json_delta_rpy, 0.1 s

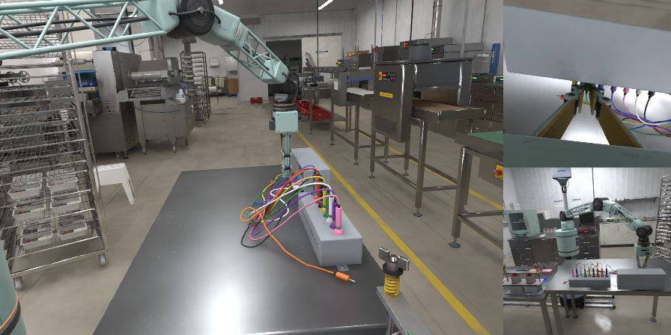R 804 -732 70, 0 0 -100, -100 0 0, 12. Base. Camera -520 -577 473, 96 -1 -27, -3 -100 -6

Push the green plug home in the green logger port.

{"arm": {"position": {"x": -0.1, "y": -2.0, "z": -0.4}, "grip": 0.00}}
